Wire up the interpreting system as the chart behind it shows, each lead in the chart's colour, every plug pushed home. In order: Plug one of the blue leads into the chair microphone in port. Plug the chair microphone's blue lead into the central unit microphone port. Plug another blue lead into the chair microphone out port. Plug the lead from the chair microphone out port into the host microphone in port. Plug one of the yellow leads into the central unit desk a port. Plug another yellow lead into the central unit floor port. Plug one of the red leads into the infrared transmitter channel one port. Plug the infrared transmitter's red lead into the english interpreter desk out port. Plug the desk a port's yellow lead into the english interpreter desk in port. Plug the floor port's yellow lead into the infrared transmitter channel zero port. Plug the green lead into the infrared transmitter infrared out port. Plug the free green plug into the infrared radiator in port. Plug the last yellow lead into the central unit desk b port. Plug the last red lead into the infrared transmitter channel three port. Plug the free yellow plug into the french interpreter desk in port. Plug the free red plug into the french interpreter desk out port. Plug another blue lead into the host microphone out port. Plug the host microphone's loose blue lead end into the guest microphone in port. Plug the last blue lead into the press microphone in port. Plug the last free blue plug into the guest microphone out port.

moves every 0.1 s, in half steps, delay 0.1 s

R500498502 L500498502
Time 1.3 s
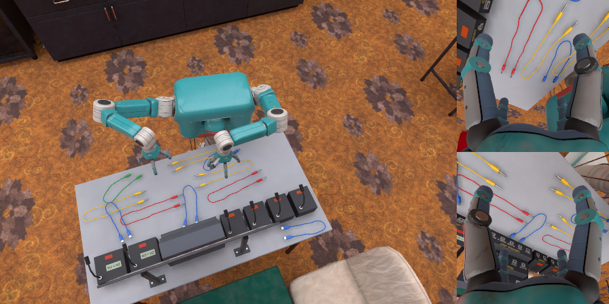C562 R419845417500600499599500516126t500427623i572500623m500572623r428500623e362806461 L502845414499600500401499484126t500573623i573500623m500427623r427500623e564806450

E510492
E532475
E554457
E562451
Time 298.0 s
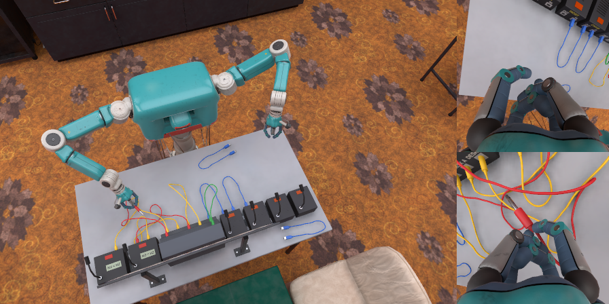C562 R385893373536586465439550561000t500518596i508500621m500484567r493500621e312810423 L562845452496591458491458410000t500482595i512500623m500516567r488500623e572795546

R390498438500540500500
R390500438500538500500
R396510434499534502500
R409526428497526501500
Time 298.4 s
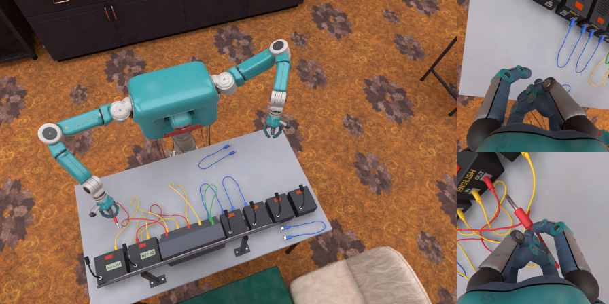C562 R361894359524587456460550577000t500518595i508500621m500484567r493500621e308808429 L562845452496591458491458410000t500482595i512500623m500516567r488500623e572795546

R444548425498516499500
R478562431500510500500e535544442
R501558448e535542449
R508540465e528532463
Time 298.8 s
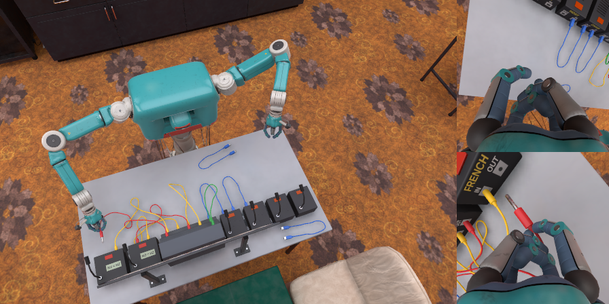C562 R347903344518586453471550581000t500518595i508500621m500484567r493500621e312815422 L562845452496591458491458410000t500482595i512500623m500516567r488500623e572795546

R505520485
R501504496
hold
hold
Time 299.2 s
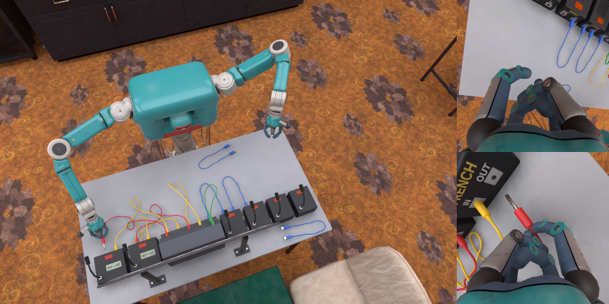C562 R348909339517586453471550581000t500518596i508500621m500484567r493500621e316819417 L562845452496591458491458410000t500482596i512500623m500516566r488500623e572796546

R503498486496500499500
R505498472492500497500
R509500469
R509498475496500501500
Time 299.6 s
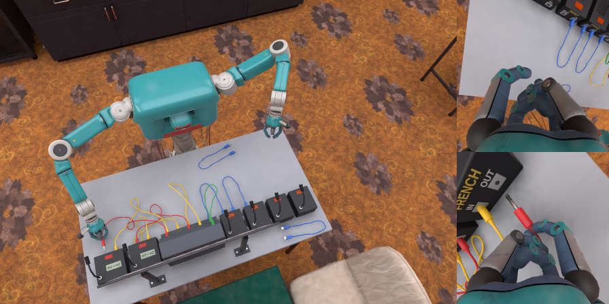C562 R349909336518585450472553580000t500518595i508500621m500484567r493500621e317820416 L562845452496591458491458410000t500482595i512500623m500516567r488500623e572796546

R505496487
R503496497500500500500
hold
hold
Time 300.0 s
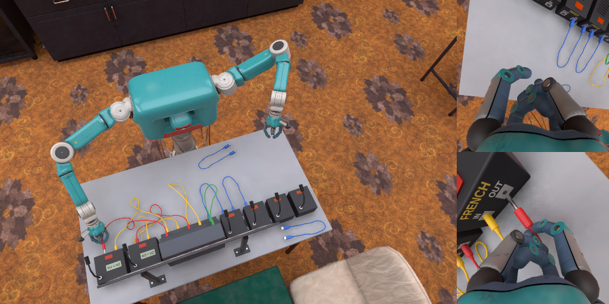C562 R350909332518584449472554579000t500518595i508500621m500484567r493500621e319822414 L562845452496591458491458410000t500482595i512500623m500516567r488500623e572796546

R498498499498500499500
R497498497
R498498495
R502498494
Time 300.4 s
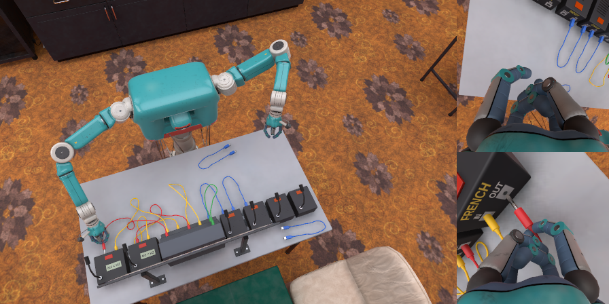C562 R350909332518584449472554579000t500518596i508500621m500484567r493500621e319822414 L562845452496591458491458410000t500482595i512500623m500516567r488500623e572796546

R503498492
R503498492
R502498494
R502498494
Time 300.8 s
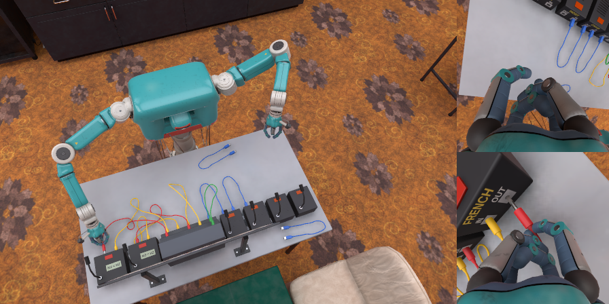C562 R351910330518584449472554579000t500518595i508500621m500484567r493500621e320823413 L562845452496591458491458410000t500482595i512500623m500516567r488500623e572796546

hold
hold
R500496500
hold
hold
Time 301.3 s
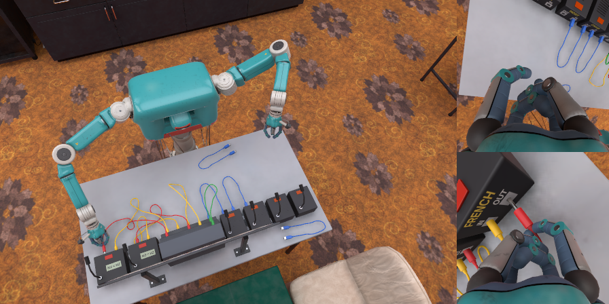C562 R351910329518584449472554579000t500518596i508500621m500484567r493500621e320823413 L562845452496591458491458410000t500482595i512500623m500516567r488500623e572796546

hold
hold
hold
R500496500
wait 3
R503498491
R507498481
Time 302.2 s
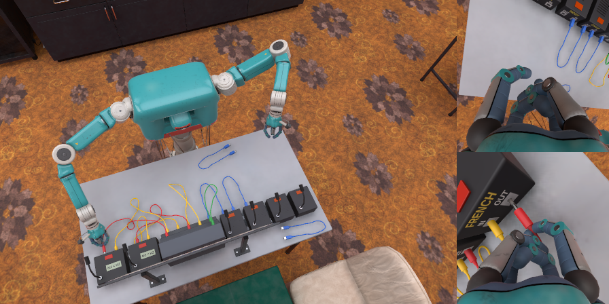C562 R351909329518584449472554579000t500518595i508500621m500484567r493500621e321823412 L562845452496591458491458410000t500482596i512500623m500516566r488500623e572796546

R510498478
R510496476
R509496475
R511494474
